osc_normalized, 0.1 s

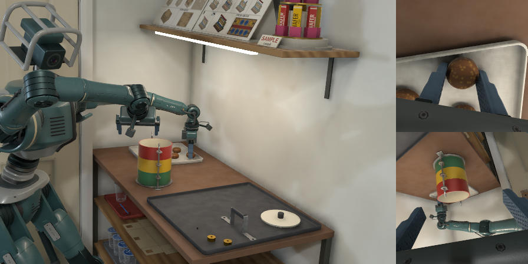R 399 -10 290, -22 68 -70, -95 -30 0, 110. L 429 648 18, 0 0 -100, 27 -96 0, 41. Base. Camera 941 -1549 725, -21 94 -26, 97 23 5

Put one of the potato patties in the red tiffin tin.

[0.000, 0.000, 0.000, 0.000, 0.000, 0.000, -1.00, 0.003, -0.006, 0.100, 0.000, 0.000, 0.000, 0.27, 0.000, 0.000, 0.000]
